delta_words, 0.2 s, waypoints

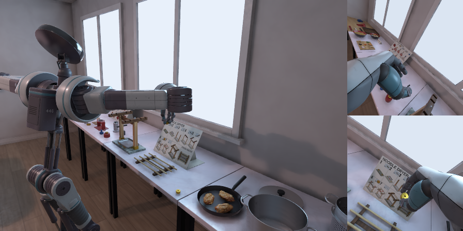R -35 447 1518, -3 100 8, 68 -4 73, 17, tips 22 37 153, 34 74 155, 9 74 154. L -669 347 1932, 79 58 19, 23 0 -97, 47, tips 21 -24 153, 30 -91 155, 6 -91 154. Base. Camera 1577, 1 26 97, 100 -3 0

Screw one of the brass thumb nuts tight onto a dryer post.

R left 48 up 17 away 29 tipaway 0 close 15t502518495i498490496m499491497 L left 1 close 1t500500500m500500500 B500500500
